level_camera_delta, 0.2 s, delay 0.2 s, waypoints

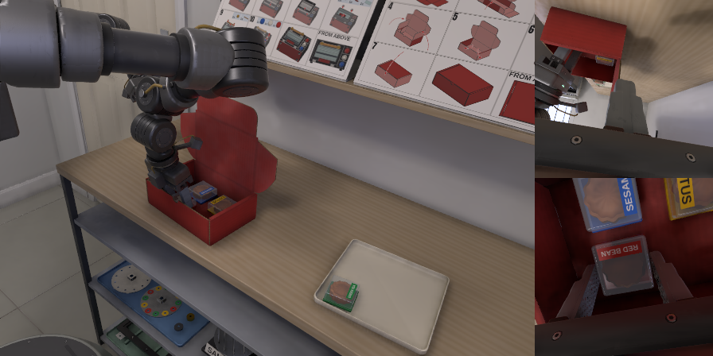R -179 588 840, 18 96 21, 75 0 -66, 58. L -246 458 1048, 57 64 -51, 66 0 75, 0. Base. Camera 1417, 4 52 85, 100 -7 0

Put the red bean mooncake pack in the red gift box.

R500500500500500500512 L500500500500500500500 B500500500
